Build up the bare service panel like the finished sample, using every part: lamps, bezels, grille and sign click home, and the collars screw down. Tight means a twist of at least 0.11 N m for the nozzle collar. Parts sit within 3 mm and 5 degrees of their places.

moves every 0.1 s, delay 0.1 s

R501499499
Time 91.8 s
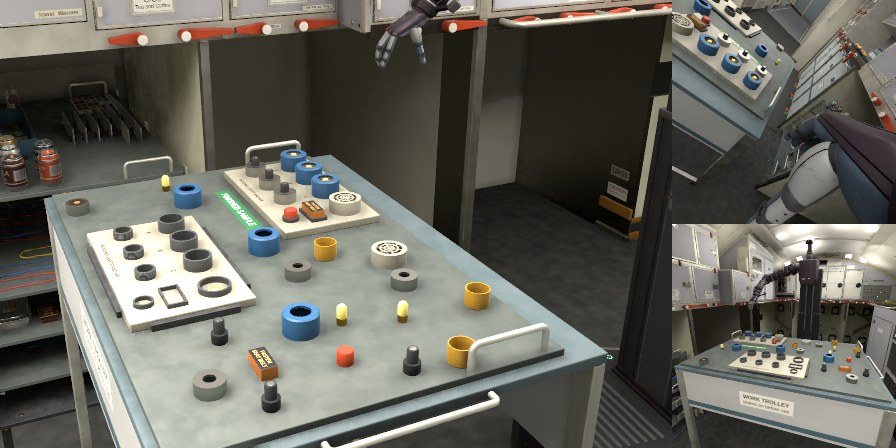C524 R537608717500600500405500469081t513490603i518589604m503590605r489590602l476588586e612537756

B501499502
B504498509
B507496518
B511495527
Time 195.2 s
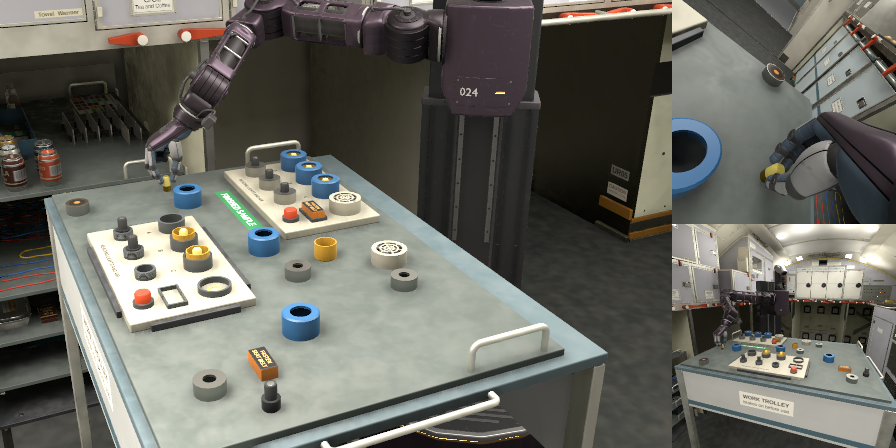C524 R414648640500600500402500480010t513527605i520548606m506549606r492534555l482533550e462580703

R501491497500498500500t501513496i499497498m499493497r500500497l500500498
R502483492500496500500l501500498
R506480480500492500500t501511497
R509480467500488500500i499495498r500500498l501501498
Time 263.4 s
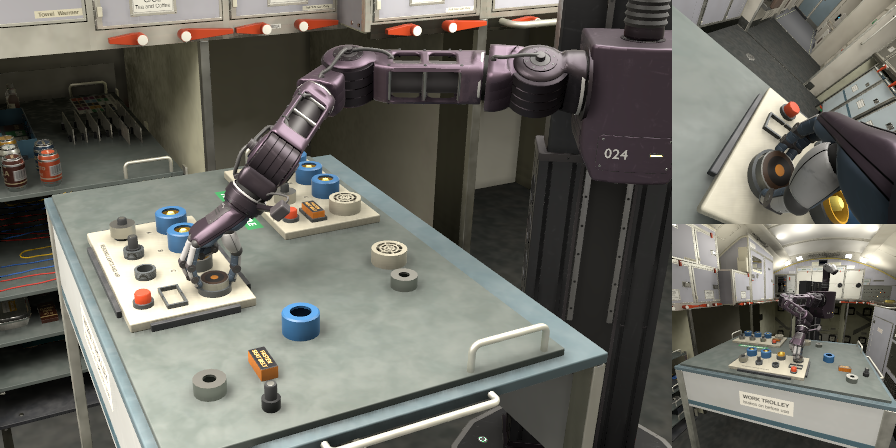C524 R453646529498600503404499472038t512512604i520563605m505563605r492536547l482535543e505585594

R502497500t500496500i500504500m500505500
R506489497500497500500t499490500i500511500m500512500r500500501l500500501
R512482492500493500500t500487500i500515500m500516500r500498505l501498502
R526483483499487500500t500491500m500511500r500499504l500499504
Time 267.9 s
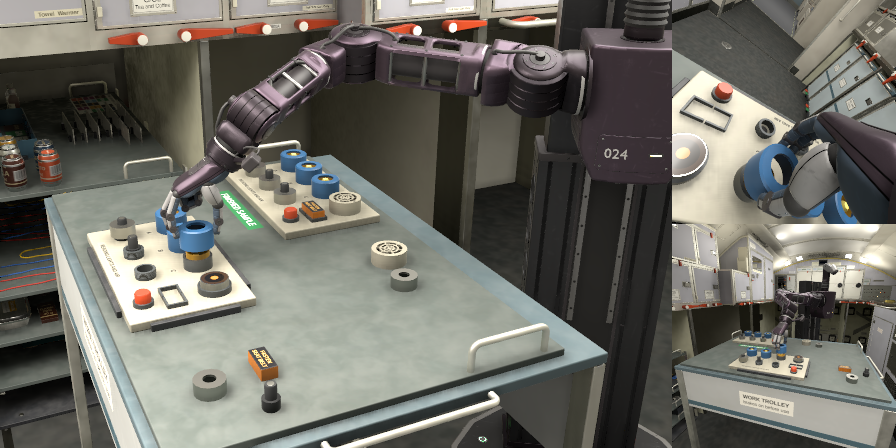C524 R444636549500600499401500486048t512509604i520569605m505570605r491535547l482534543e508578606

R501503499501500501500
R502508498503500501500
R502511497503500501500
R501509498
R501506499
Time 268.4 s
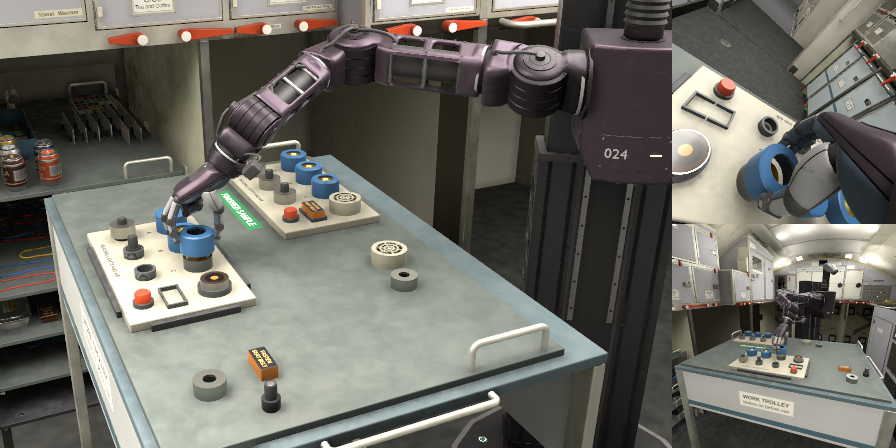C524 R444638548499600502401500486048t512509604i520569605m505570605r491535547l482535543e507579605

R501504500
R501508500
R501514500
R501515499
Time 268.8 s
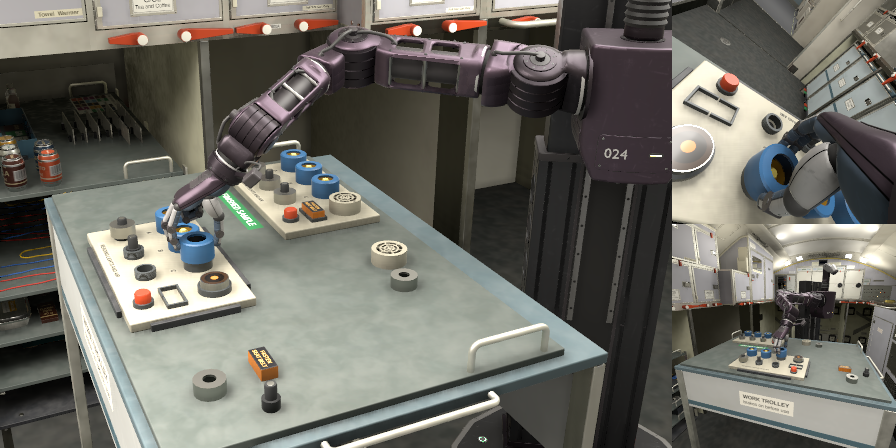C524 R444641548499600502401499486048t512509604i520569605m505570605r491535547l482535543e507580604

hold
hold
hold
Rt501514499i500493500m500492499r500501500
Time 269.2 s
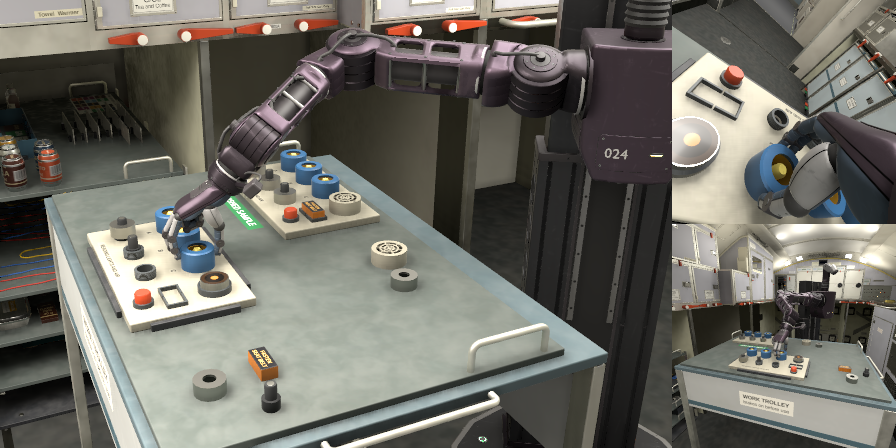C524 R444645548499600502401499486048t512509604i520569605m505570605r491536547l482535543e507580603

Rt500505500i500498500m500497500r500501500
R501500499t500499500i500501500m500501500r500499500
R501499499t500497500i500503500m500503500r500499500
R502490500499500500500t500495500i500505500m500505500
R502482501497500499500t501493500i500507500m500507500r500500503l501498502
R502484501t501496500i500505500m500504500r500499503l500499502
Ri500502500r500499506l500499505
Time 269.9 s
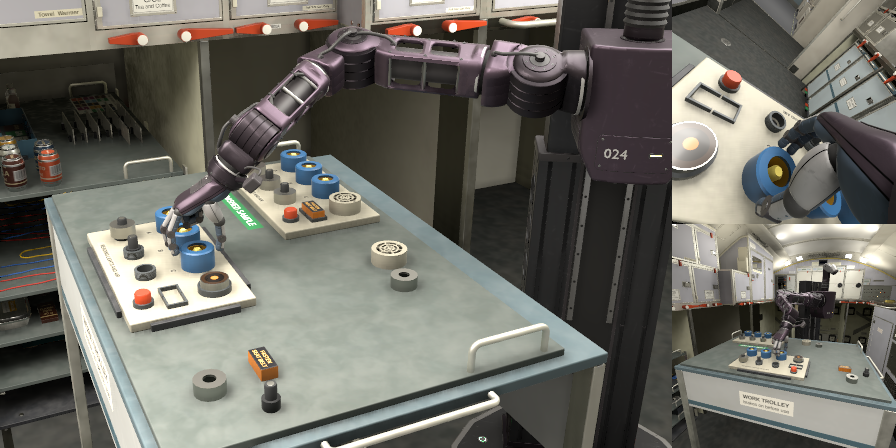C524 R444642548500600501401500486059t512503604i520575605m505575606r492535548l482535543e507579605

Rl500499503
Rl500500502
Rr500500502l500500501
R501499500t500513500i500488500m500488500r500500502l501500503
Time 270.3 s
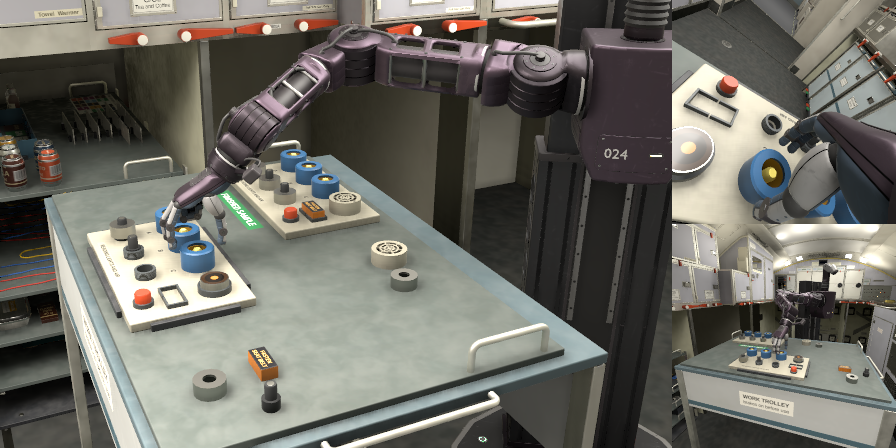C524 R444640548500600500401500486063t513501604i520577605m505577605r492534553l482533547e507579605

hold
Rt500512500i500489500m500488500
Rt500503500
Rt500503500i500496500m500496500
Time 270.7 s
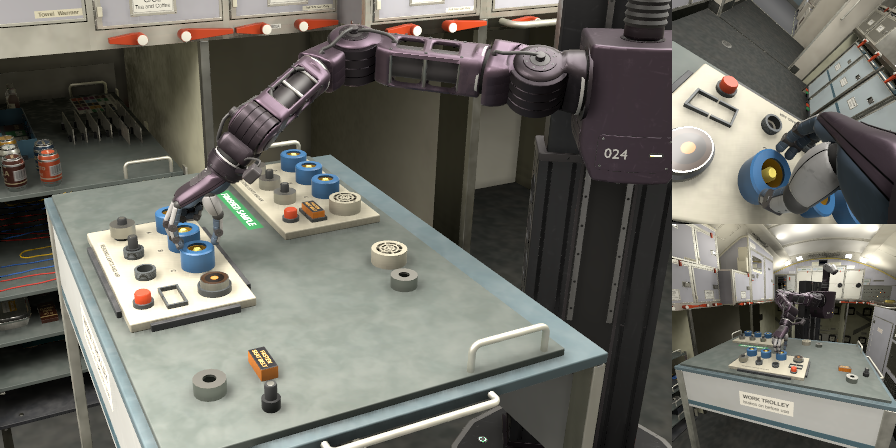C524 R444640549500600500401500486039t513513604i520565605m505565606r492534555l482533550e507579605

Rt500503500
Rt500504499i499497499m500497499
Rt501514497i499492498m500493497r500500498l500500498
R501503500t500501500i500500501m500501500r499500500l500499500
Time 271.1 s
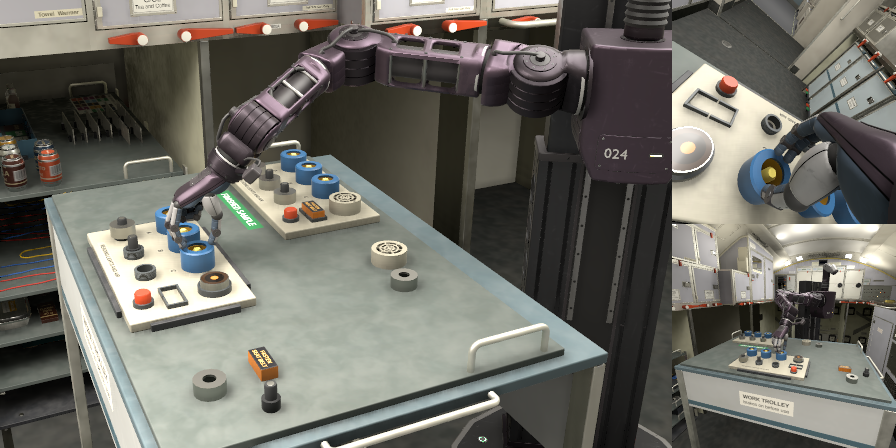C524 R444640549500600500401500486031t513517604i520561605m505561605r492534556l482533550e507579605

R500509500t500497501i500502501m500502501r500500501
R499513499r500500501l500500501
R499517499t500495501i501505501m500502501
R498520499t500494501i501506501
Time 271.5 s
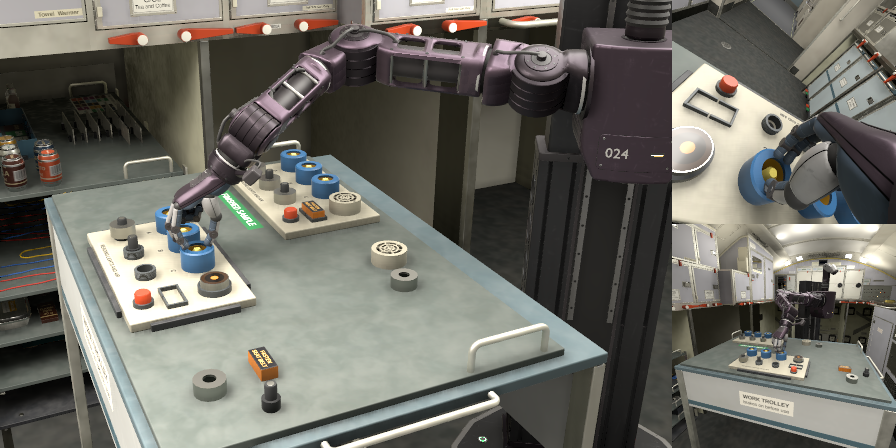C524 R444641549499600499401499486024t513522604i519557605m505559605r491534556l482532550e507579605

R498521499t500493502m500503501
R499516499t500492502i501508501
R501506499
R501497499t499490502i501509501m500504502
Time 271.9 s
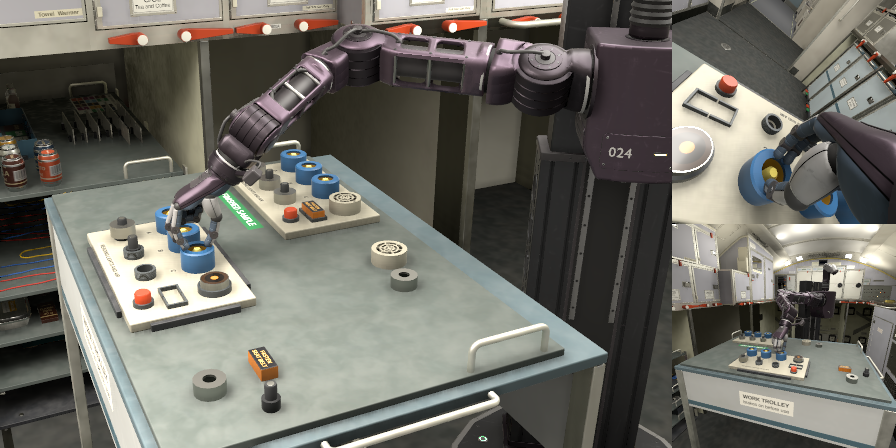C524 R444641549499600498401499487024t513522603i520557605m505560604r492534556l482533550e507580604

R501490499t499489502
R502488500t499491501
R503490500t500501500i500498500m500499500
Rt501505499i499496500m500498499
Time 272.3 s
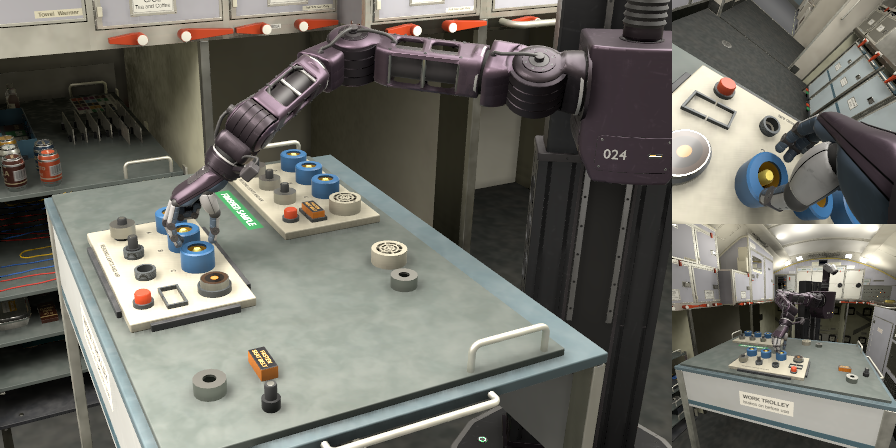C524 R444638549500600500401500486040t512512605i521566606m505563606r492534556l482533550e507579605

R501499499i499496500
hold
R502499498500499500500m500499500
R506495490500495500500t500506499i500496499m500497499r500500499l500500499
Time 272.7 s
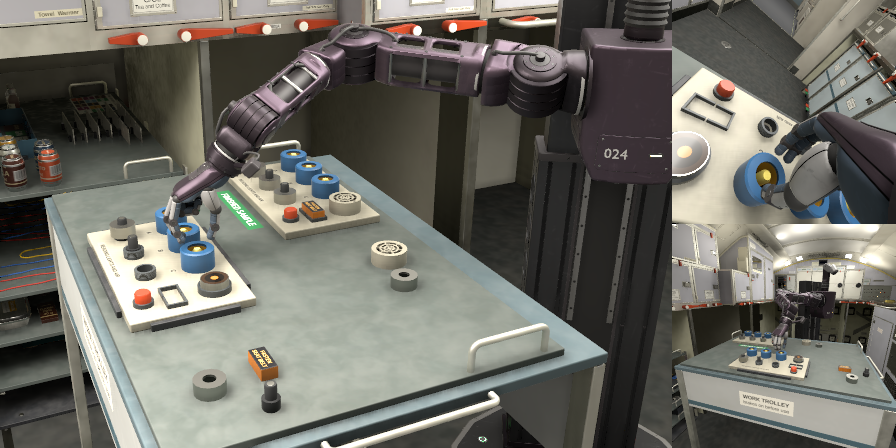C524 R444638549500600500401500486032t513517605i520562606m505561605r492534556l482533550e507578606

R510492479500491500500t499500500i500499500m500499500r500500499l501500500
R515492466500489500500t499500500r501500500
R518495457500487500500t500499500r500500501
R520498452500486500500
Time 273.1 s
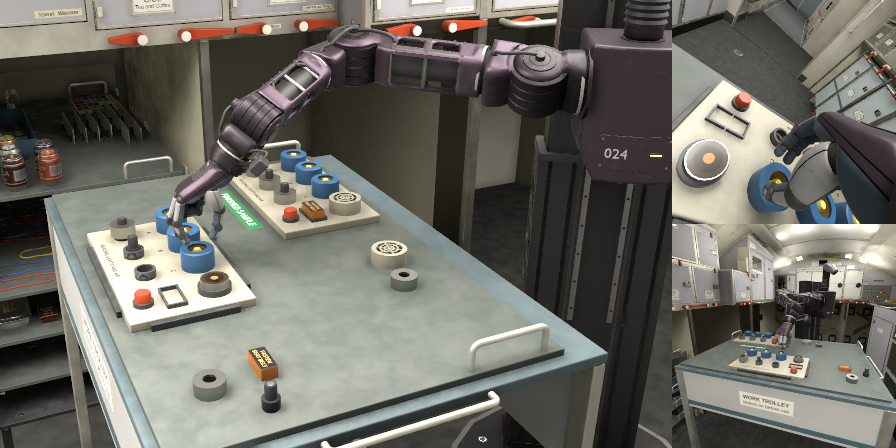C524 R447635541500600500403500477029t512519604i520560605m505560605r492534555l483533550e507579604

R521499449500486501500
R522500449500487501500
R523500448500487500500
R522501449500486500500
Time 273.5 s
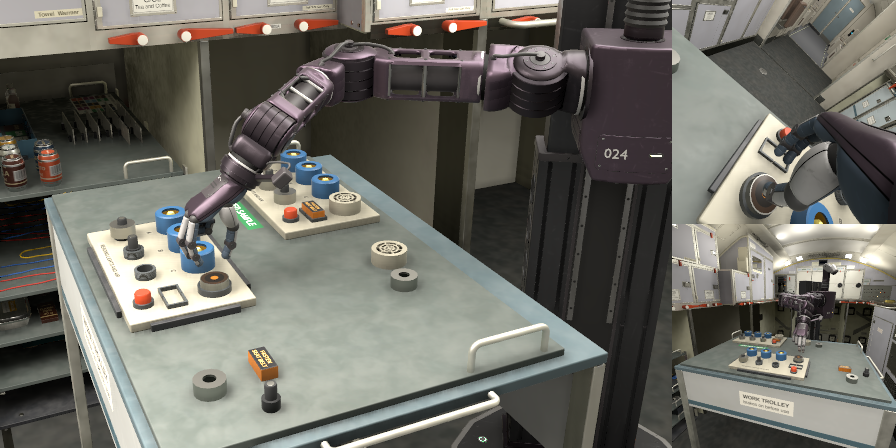C524 R455635522500600500409500459029t512519604i520560606m505560605r492534556l483533550e505585594

R522502449500486500500
R522503449500487500500
R522503449500487500500e505511460
R522504449500486500500
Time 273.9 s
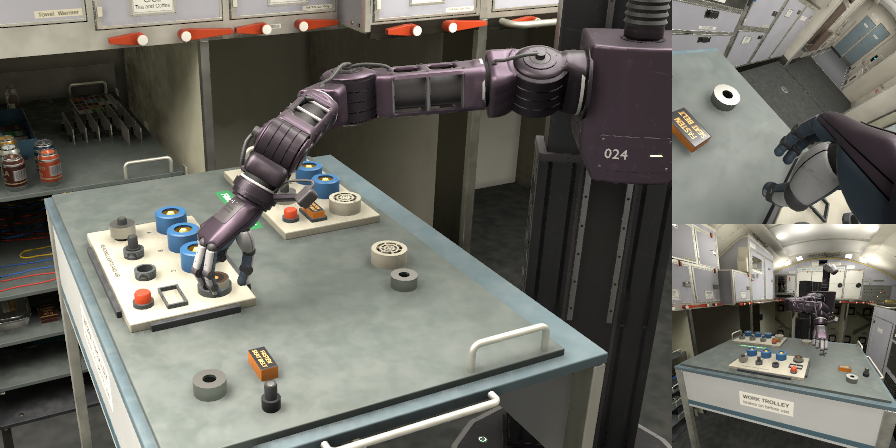C524 R463636502500600501418500443029t512519604i520560606m505560605r492534556l483533550e505591579

R522504449499486501500
R522505450499487500500
R522505450499487500500
R521507453500487500500
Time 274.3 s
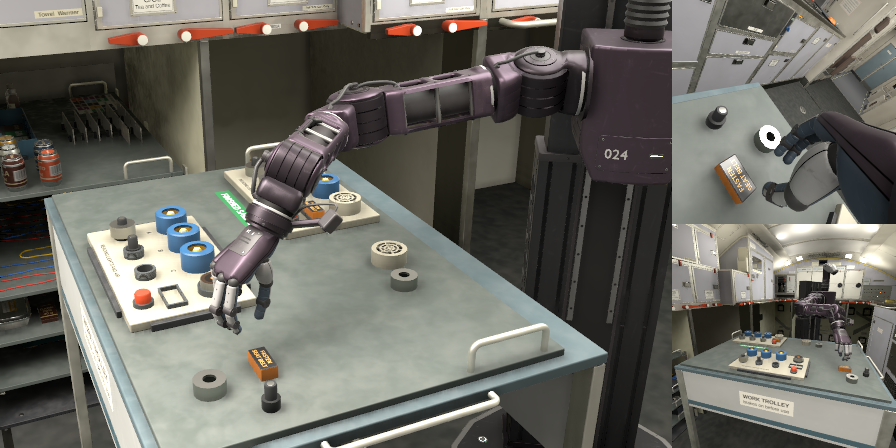C524 R472638481500600500430500429029t512519604i520560606m505560605r492534556l483533550e509595562

R519508458500487501500
R515509466500488501500
R512510475499490501500
R507507487
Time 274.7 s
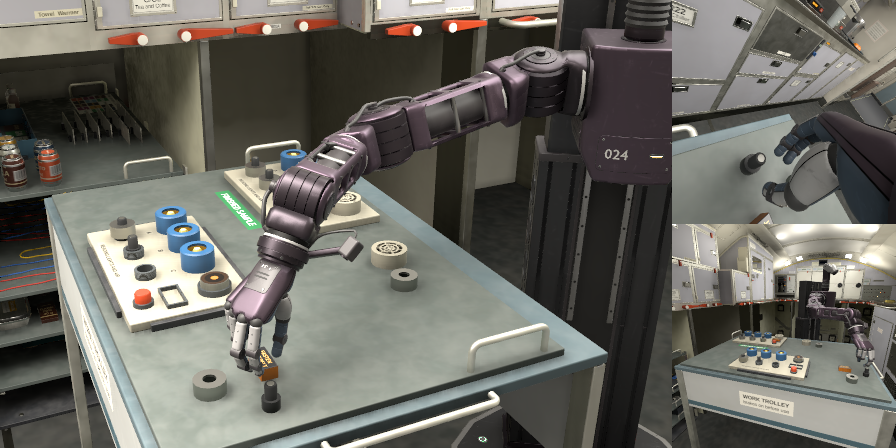C524 R479641464500600501444501417029t512519604i520560606m505560605r492534556l483533550e517597546

R503502496
R501499501500500500500
hold
hold
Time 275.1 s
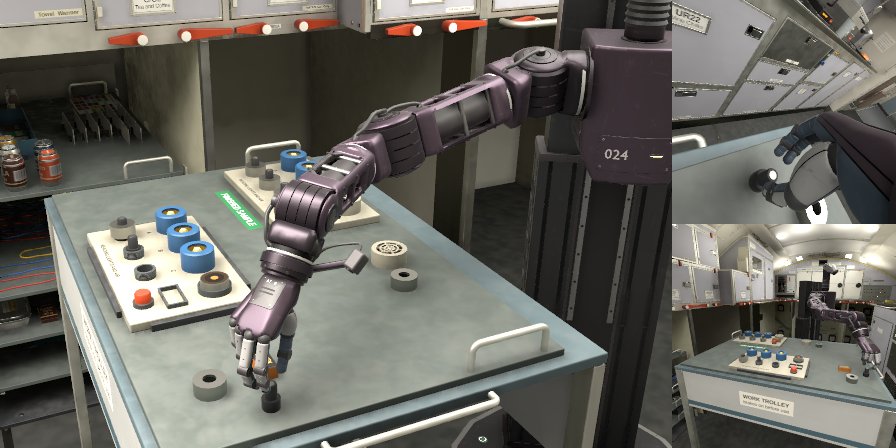C524 R480643460500600500448500415029t512519604i520560606m505560605r492534556l483533550e520598542

hold
hold
hold
R501499502
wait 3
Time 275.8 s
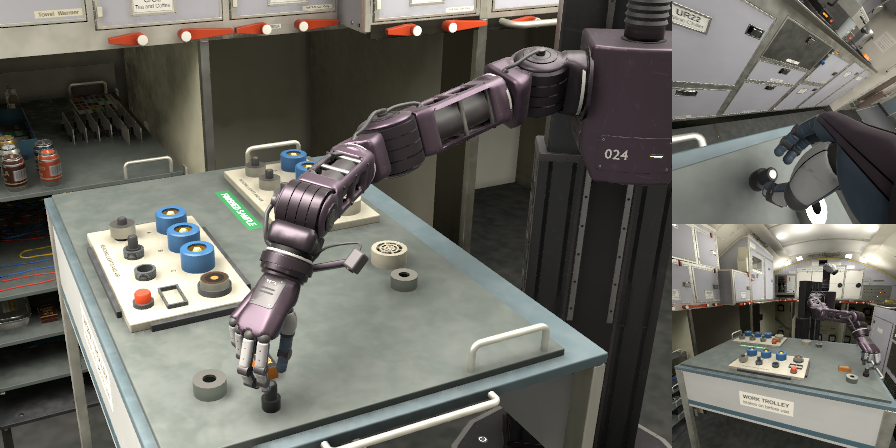C524 R480643461500600500448500415029t512519604i520560606m505560605r492534556l483533550e520598542

R501508501t500504500i500494500m500495500
R501516502
R501514502i500494500m500495500
Rt500503501i500494500m500495500
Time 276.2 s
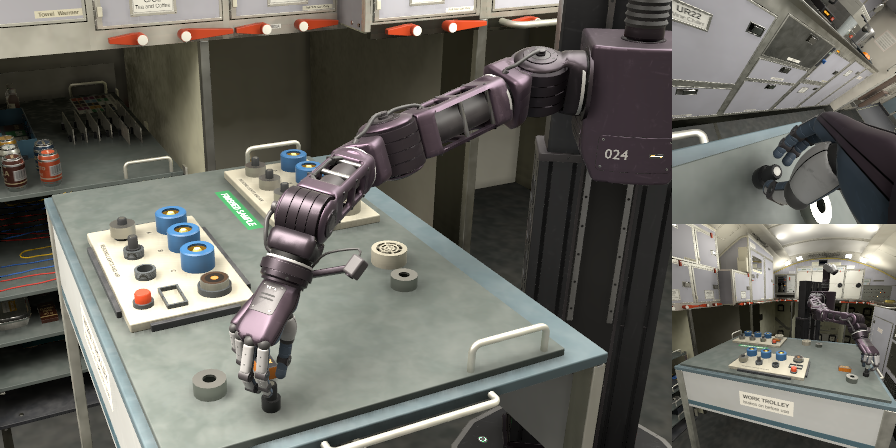C524 R480646461500600500448500415022t513522604i520556606m505556605r492534556l483533550e520599542

Rt500503501i500494500m500495500
Rt500504500i500494500m500495500
Rt500506500i500493500m500495500
Ri500493500m500495500
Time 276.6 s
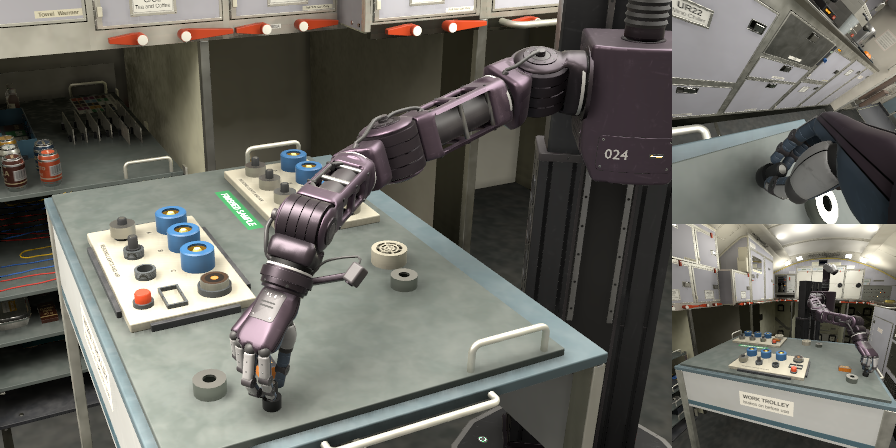C524 R480648461500600500448500415013t513525605i520549606m505551605r492534556l483533550e520600542

Rt500504499i500497499m500498499
R501498501t501509497i499496498m500497498r500500498l500500499
R498492504500502500500t501514495i498495497m500495497l500500498
R495484509500504500500t502515495i499497497r500500497
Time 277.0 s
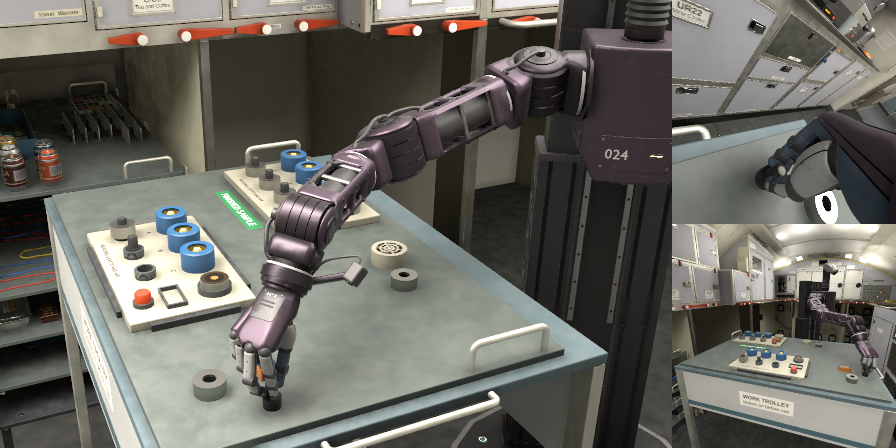C524 R480647461500600500448500415009t512525605i520545606m505549606r492534555l483533550e520600542

R487481521500508500500t502511497i499499498m500497498l501500498
R479483533500511500500t502509497i499497497r500500498l501500498
R472487542500513500500m499495498r500500498e480491537
R469489546500514500500t501509497i499494498r500500498l500500498
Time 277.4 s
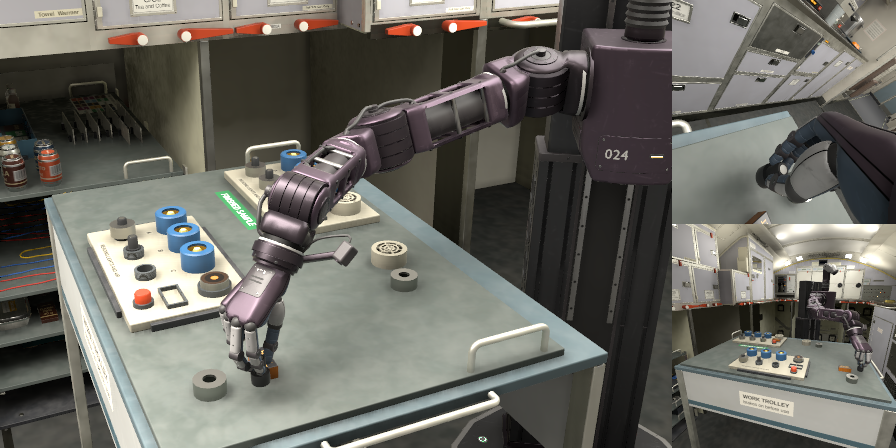C524 R475642468500600500440500420009t513527604i520548606m506550605r492534553l483533547e515598549

R469491548500514500500r500500498l500500498
R468492549500514500500r500500498l500500498
R468493548500514500500r500500498l500500498
R467494548500514500500r500501498l500501498
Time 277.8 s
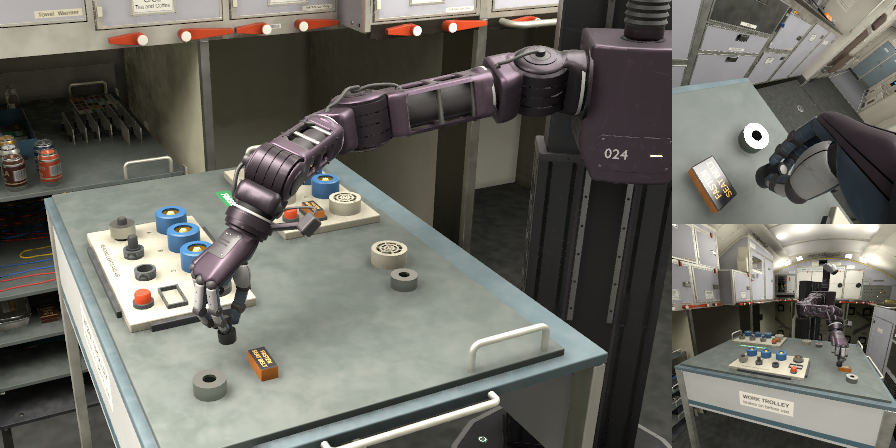C524 R462638486500600500426500433009t513527604i520547606m505549605r492533550l482533545e509594563

R468495547500513500500t500510497
R468496548500513500500m500495497
R468497548500514500500r500501499l500501499
R468498548501514500500
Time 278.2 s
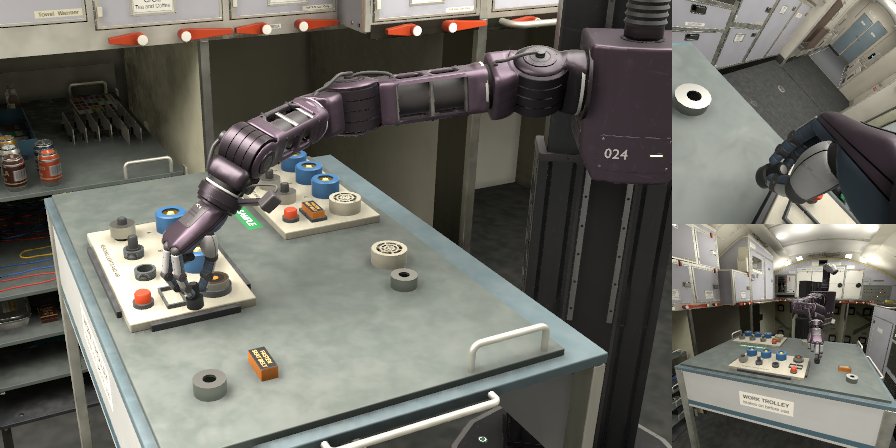C524 R449636505500600500415500448008t513527604i520547606m505549605r492534548l482534543e506592575

R468498548501514500500t500511497
R468499548500514500500i498494498m500494498r499501499
R470501545500514500500
R472502541500513501500
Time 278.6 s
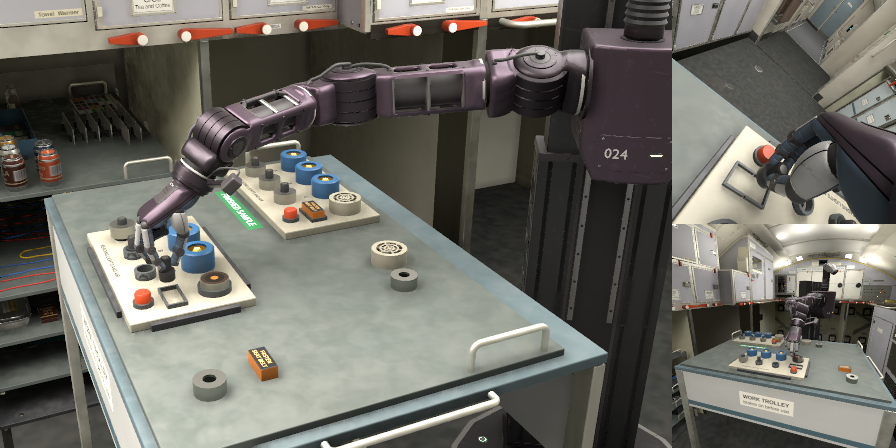C524 R435636524501600500406501466008t513527604i520547606m505549605r492535547l482535543e505590581

R478505533501512501500
R484507525501510501500
R492506514500506500500
hold
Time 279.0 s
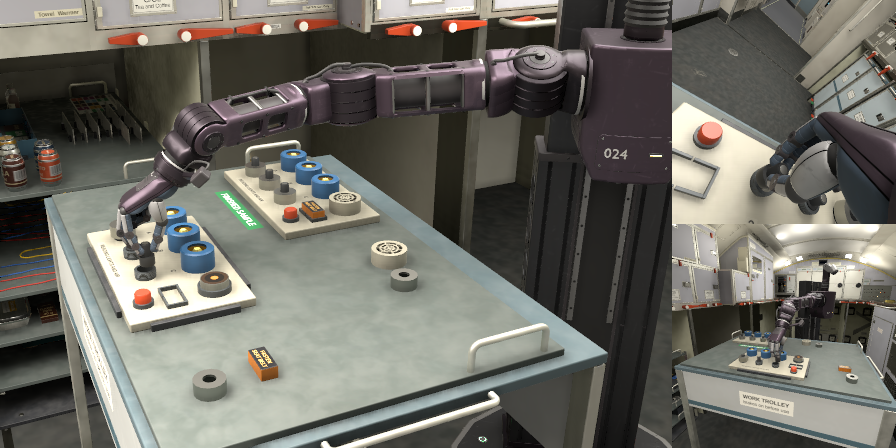C524 R426638538500600500402500481008t513527604i519547606m505549605r491536547l482535543e505590581

hold
hold
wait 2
R502499499
hold
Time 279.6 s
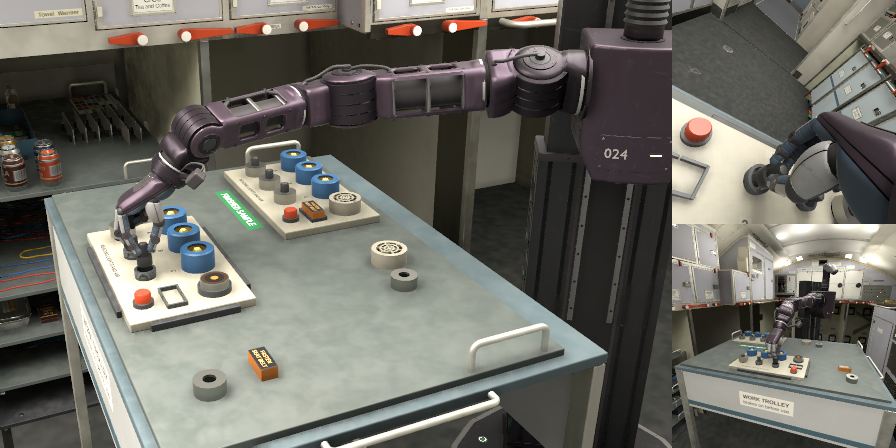C524 R425639540500600500401500483008t513527604i519547606m505549605r491536547l482535543e505591580

R502500499
hold
hold
hold
R502500500502500502500
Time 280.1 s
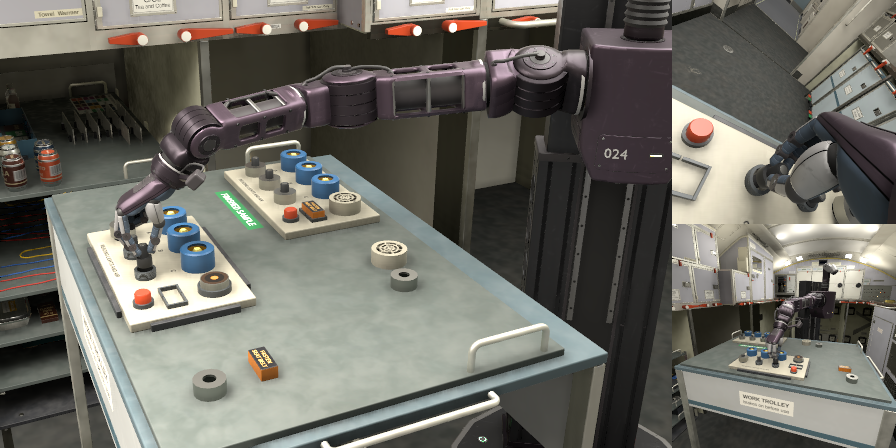C524 R425639539500600500401500483008t513527604i519547606m505549605r491536547l482535543e505591580

R503501499503500504500
R503503499503500504500
R502505500
R501509500
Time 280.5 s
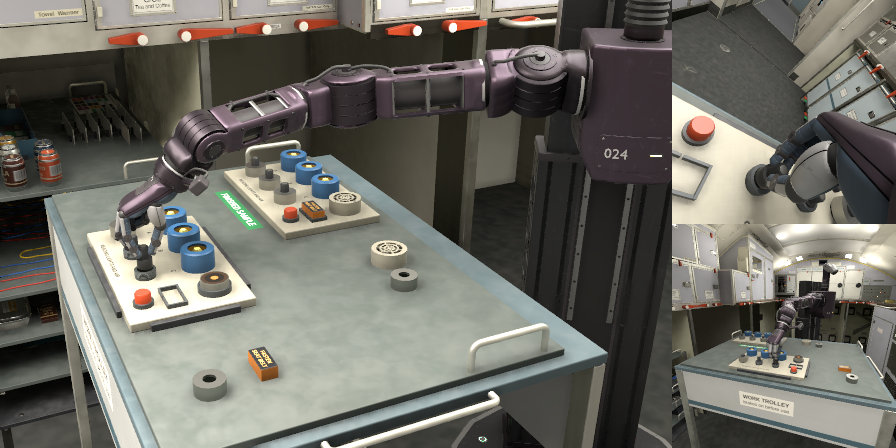C524 R425640539497600503401497483008t513527604i519547606m505549605r491536547l482535543e505591581

R501511500
R502508500
hold
hold
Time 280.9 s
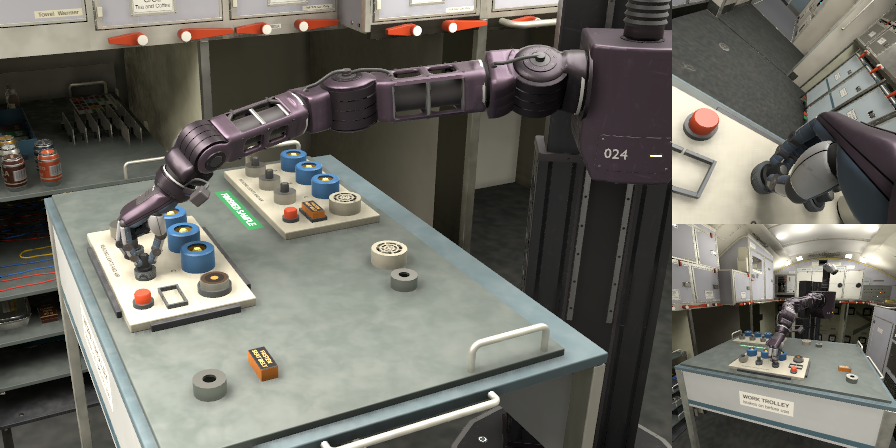C524 R425644539496600503401497483008t513527604i519547606m505549605r491536547l482535543e505592581

hold
R501498501t500506499i500497499m500497499
Rt500501500i500499500m500499500
R502498500t500498500i500502500m500502500
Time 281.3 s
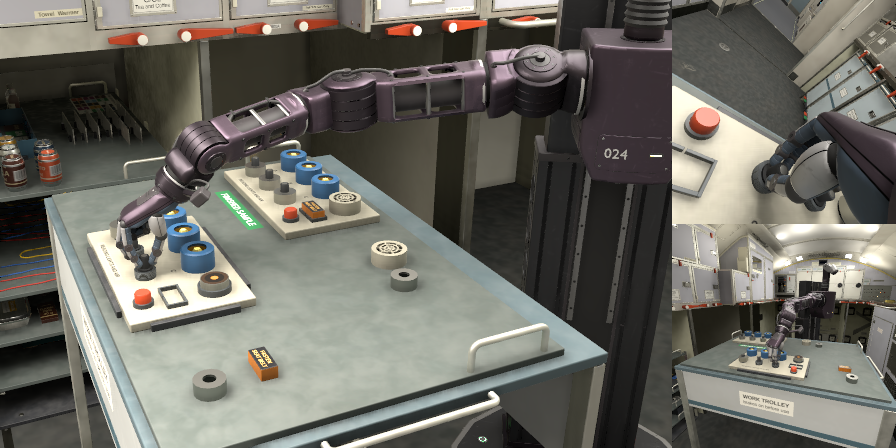C524 R425644539496600503401497483009t512527605i520547606m505550605r491536547l482535543e505592581

R502497499t500496500i500504500m500504500
R503489497500499500500t500490499i500514499m500511499r500500501l500500501
R505481493500498500500t500479499i499525499m500522499r500499505l500498504
R513482480499495501500t500482500i500522500m500520500r500499504l500499503
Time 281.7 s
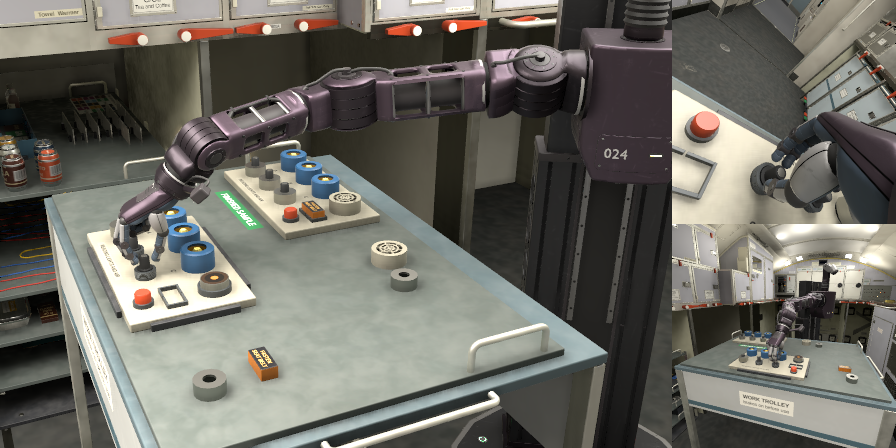C524 R425641538496600503402497482025t512519604i520556606m505557605r491535547l482535543e505592581

R520489466499493502500l501498503
R524495456499491503500r500498503l501499504
R525499452498491502500
R526501451498491502500r500499502e503503483
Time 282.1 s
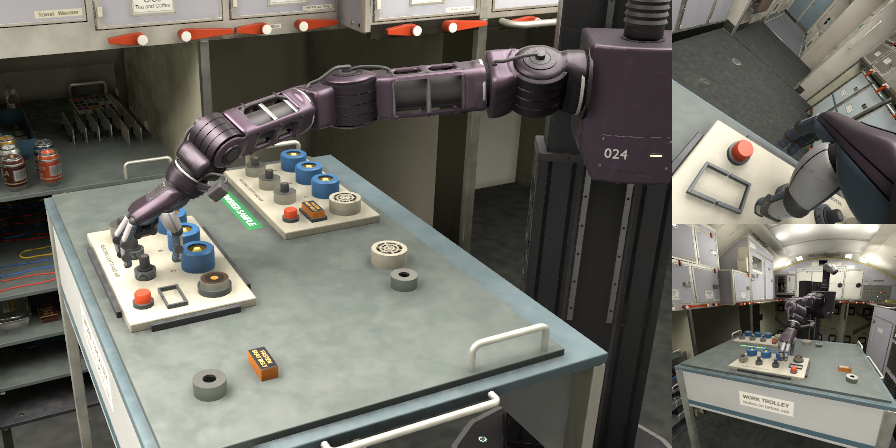C524 R432637525493600502404494473058t512504605i520574606m505574605r491533553l482532548e505591580

R526502452498491502500r500500501
R526502452499491502500r500501501
R526504452499491502500
R526505452498492502500r500501501
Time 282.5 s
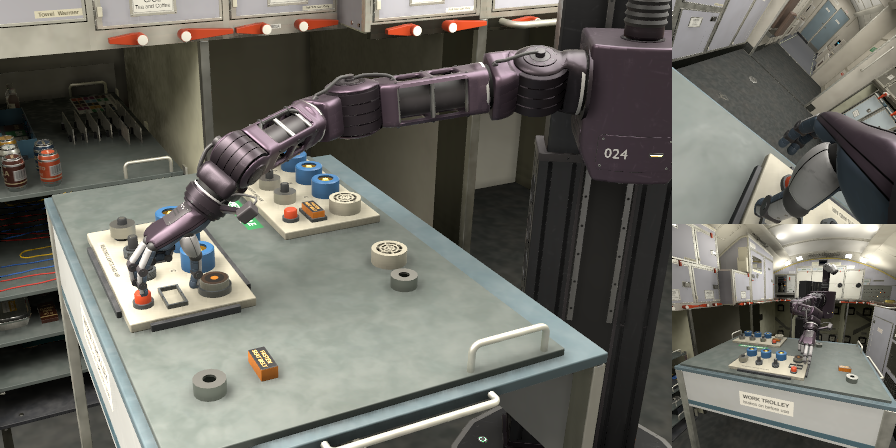C524 R442638505491600499408491462058t512504605i520574606m505574605r491533554l482532549e506593572

R526505453498492502500
R526506453498491502500r500500501
R525507454498491502500
R524508456498492502500
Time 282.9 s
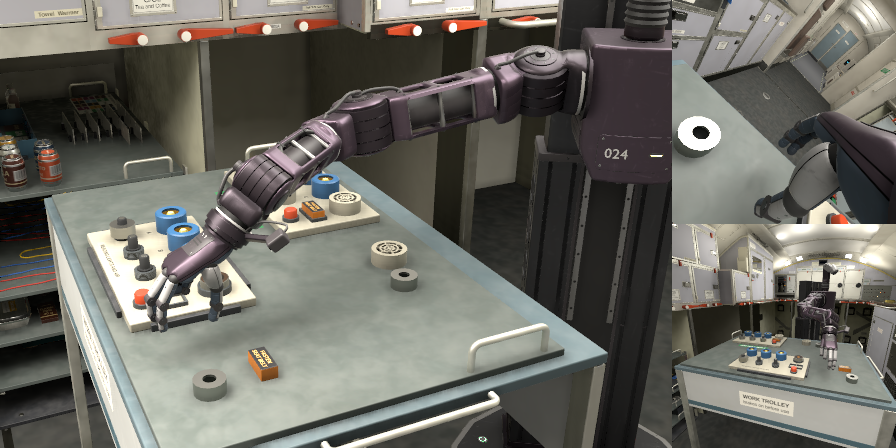C524 R452641486489599495414488451058t512504605i520574606m505574605r492534555l482532550e510596561

R521508460498492501500
R517509469498493501500
R513510478498494501500
R508507488499496501500
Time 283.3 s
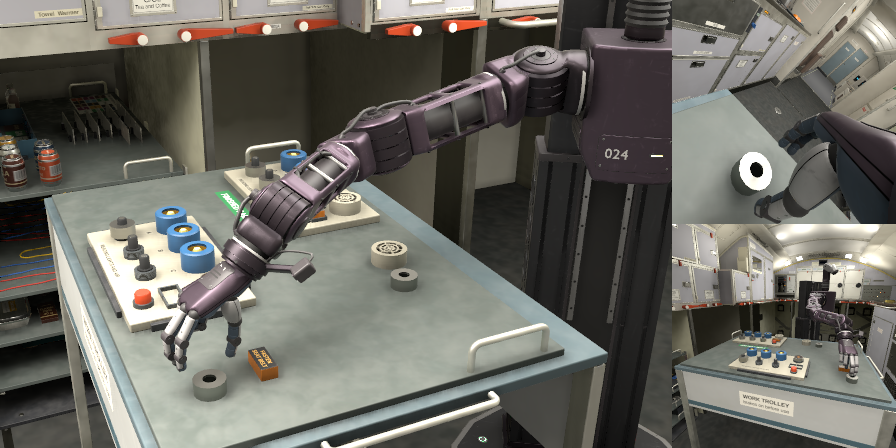C524 R459645471488599492419485443058t512504605i520574606m505574605r492534555l482532550e516599548

hold
hold
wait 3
R501499502
hold
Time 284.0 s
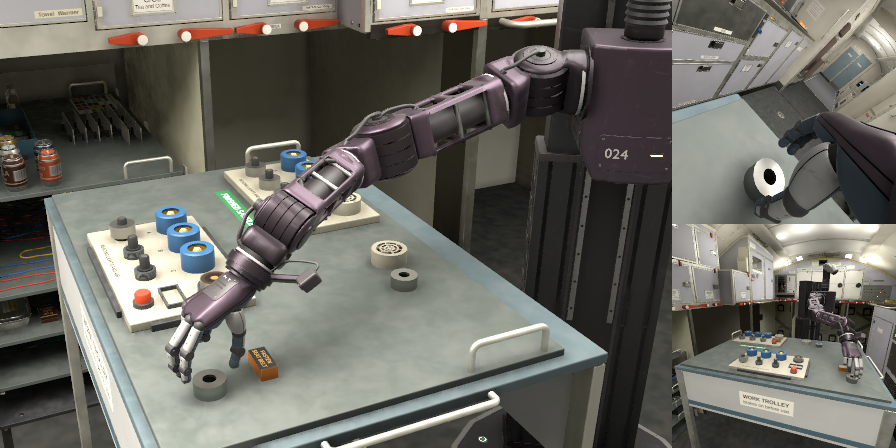C524 R460646469488599491421485441058t512504605i520574606m505574605r492534555l482532550e518600545

R501499502
hold
hold
R501509501t500505500i500497500m500495500
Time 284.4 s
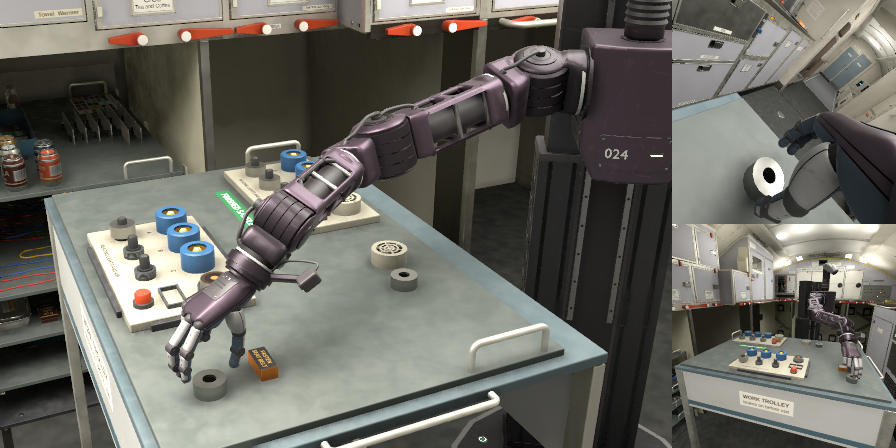C524 R460646469488599491421485441058t512504605i520574606m505574605r492534555l482532550e518600546

R501518501
R501516501i500496500m500495500
Rt500504500i500496500m501495500
R502500501t500504500i500496500m501495500
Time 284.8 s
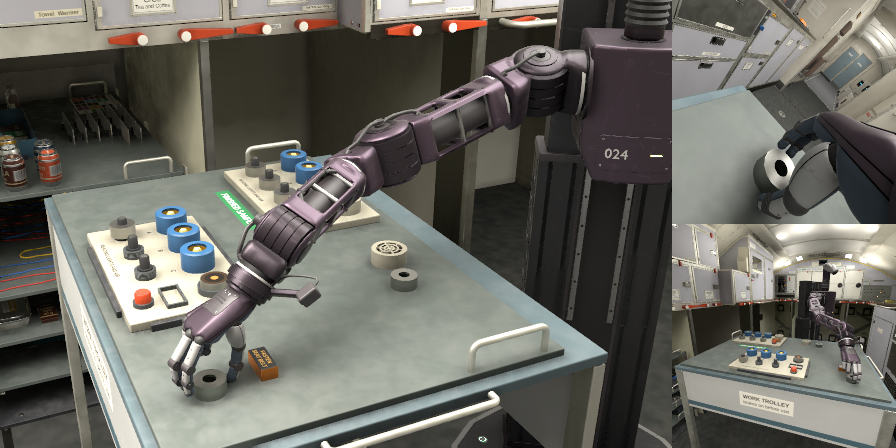C524 R460652469488599491421485441049t512508605i520571606m505569605r492534555l482532550e519602545

R502499501t500504500i500496500m500495500
Rt500504500i500495500m500495500
Rt500504500i500495500m500495500
Rt500499500i500495500m500500499
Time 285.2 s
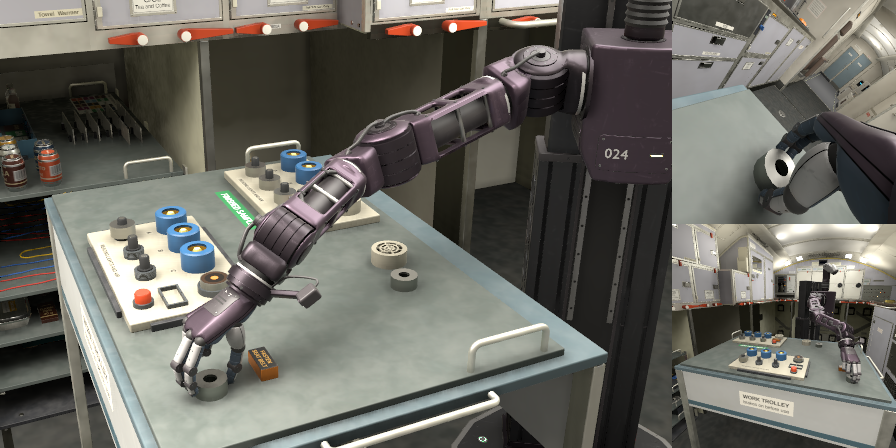C524 R460652469488599491421485441040t513512605i520565606m505564606r492534555l482532550e519602545

Ri500494500m500501500
Rt500505499i500498499m500497499
R501497502t501513498i500496499m500493499r500501498l500501499
R499491505r500500497l501500498
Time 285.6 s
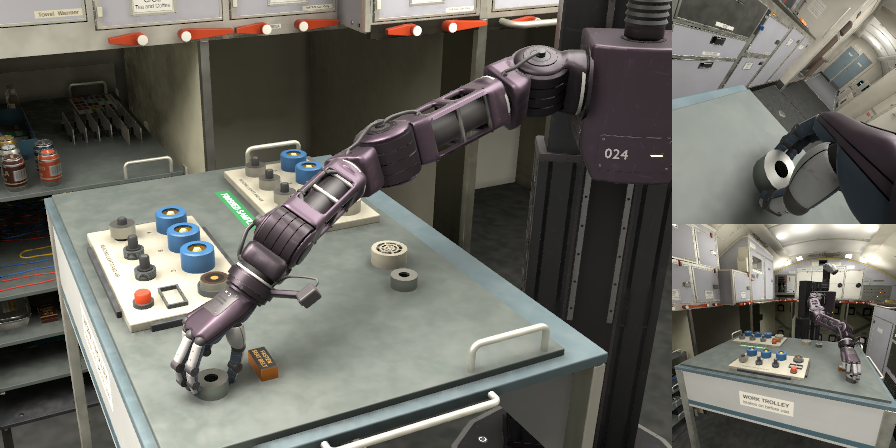C524 R460652469488599491421485441039t512511604i520563605m505563605r492534555l482532550e519602545

R497483510t501510499m500495499l501500498
R491479522t501511499i499495499r500500498l501500498
R485479534500501501500t501513498i499494499m499493498r500500498l500500498e479489537
R480480545r500500498l500500498e477486544
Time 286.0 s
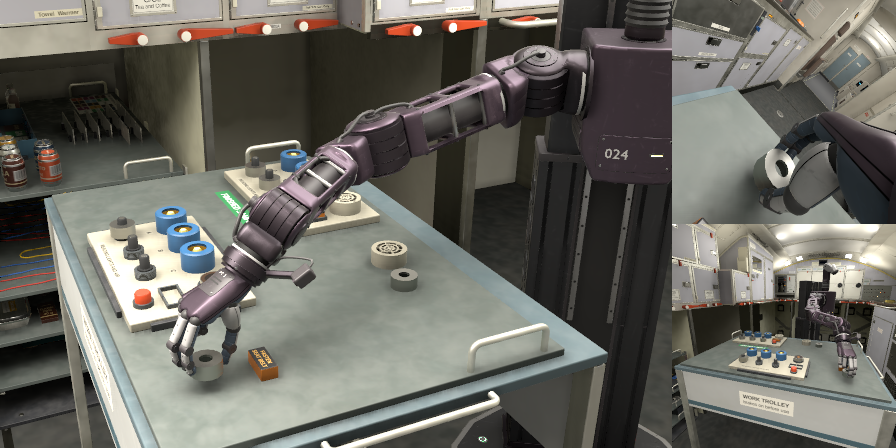C524 R457646475487599491421484441037t513513604i520562605m506563605r492534552l483533547e515600550

R479481549500501500500r500500498l500500498
R478482551t501514498i499494499m500493498r500500498
R477484550500501499500t501513498m500494498r500500498l500501498
R478487548r500501498
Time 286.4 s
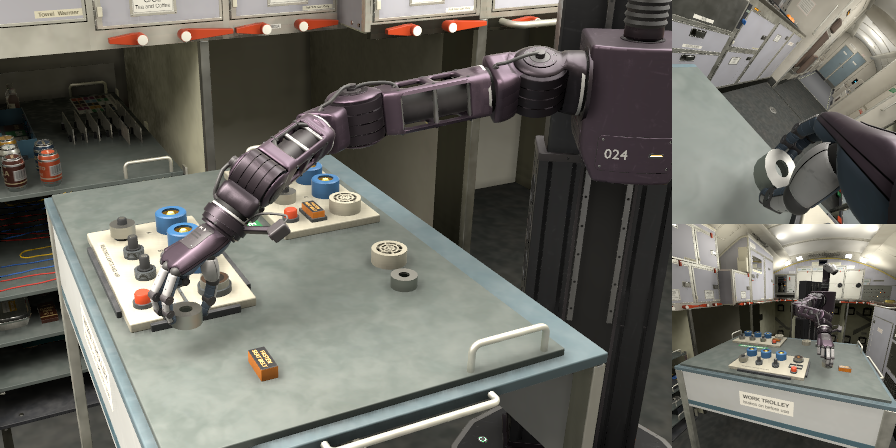C524 R448639494487599491420484442037t513513604i520562605m505562605r492534550l482533545e507595568

R480489545500501500500
R484494537t500513498l500501499
R488499528r500501499
R493501516
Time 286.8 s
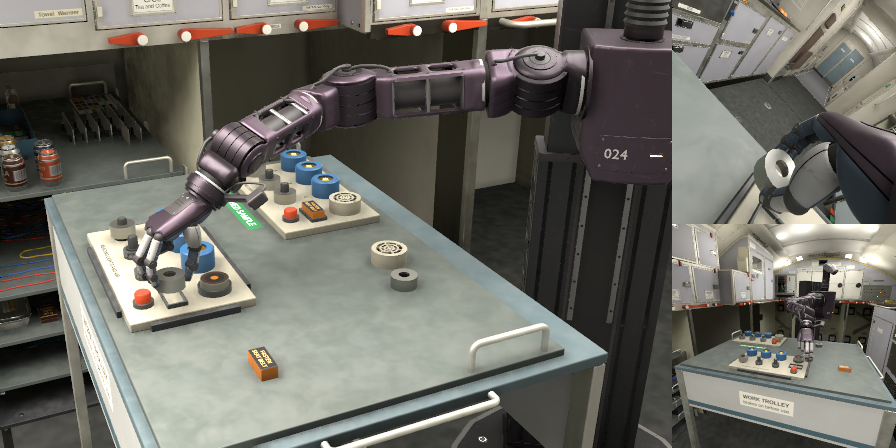C524 R440636510487599491419484443037t513513604i520562605m505562605r492534548l482534543e505591581

hold
hold
Rr499501499l500501500
hold
hold
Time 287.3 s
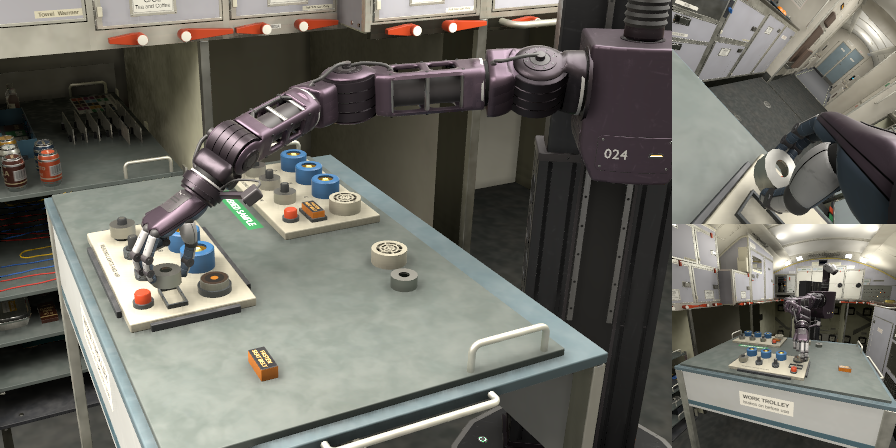C524 R439636513487599491419484443037t512513604i520562605m505562605r491536547l482535543e505590584

hold
R502500499
hold
hold
R501499500
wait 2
B497498500
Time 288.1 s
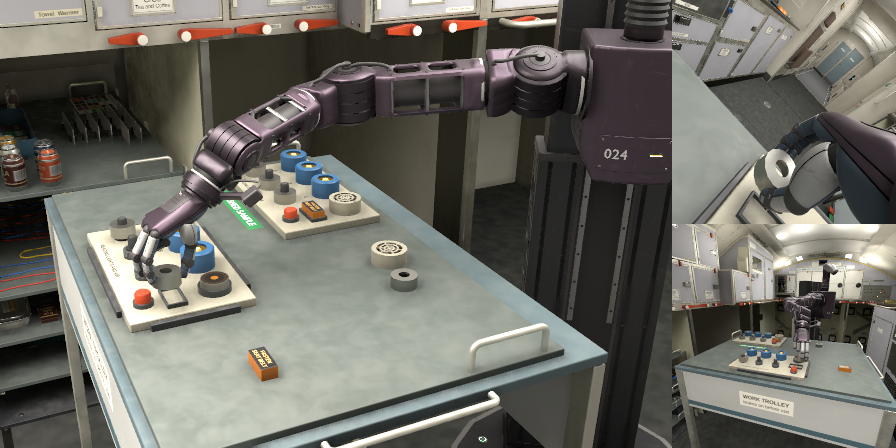C524 R439636513487599491419484443037t512513604i520562605m505562605r491536547l481535543e505590583

B487491500
B474481500
B463474500
B458471499
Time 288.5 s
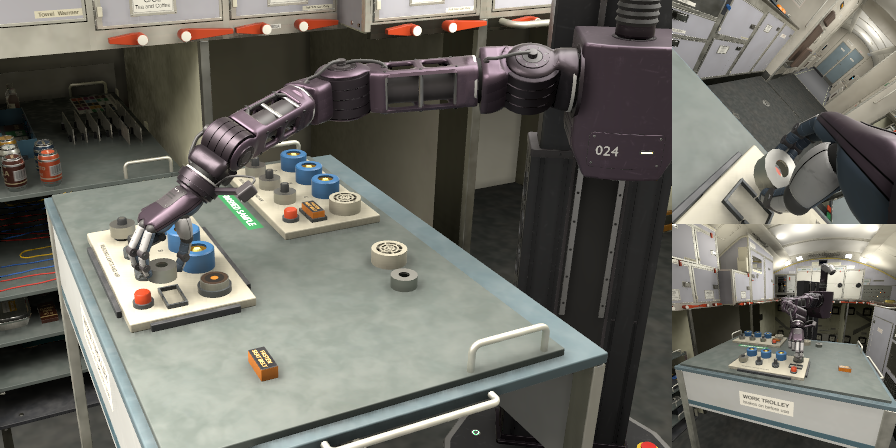C524 R435636520487599491419484443037t512513604i520562605m505562605r491536547l481535543e502590589

B459471499
B466476500
B479485501
B491494500
